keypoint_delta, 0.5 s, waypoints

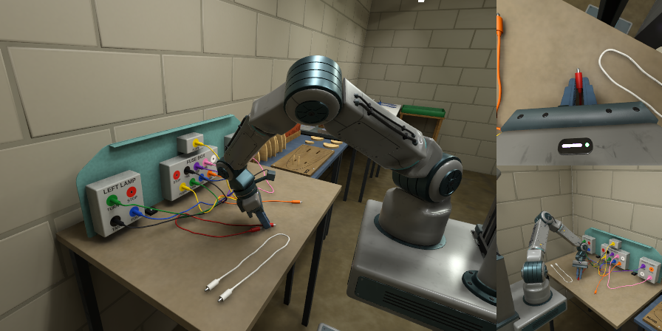R 76 477 712, 50 87 3, 6 0 -100, 12. Base. Camera 492, 2 37 93, 100 -4 0

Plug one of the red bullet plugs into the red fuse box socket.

R489469494494500509500500532 B500500500
